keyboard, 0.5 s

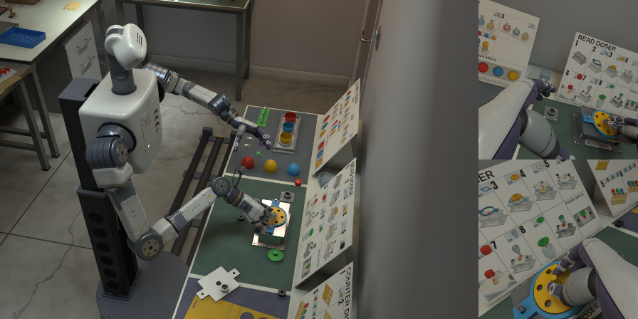R 140 1310 1258, 70 61 38, 47 1 -88, 2, tips 16 36 124, 16 61 126, 7 45 63, -10 42 56, -22 42 51. L 69 1192 1485, 14 59 -79, -98 0 -18, 96, tips 15 19 120, 21 -113 120, 4 -113 121, -13 -113 118, -28 -111 98. Base. Camera 1405, 1 64 77, 100 -2 0

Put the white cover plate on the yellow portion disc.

R> z13 thumb -1 -9 0 index -1 6 0 middle 0 -2 9 ring 1 -1 7 little 0 -2 6
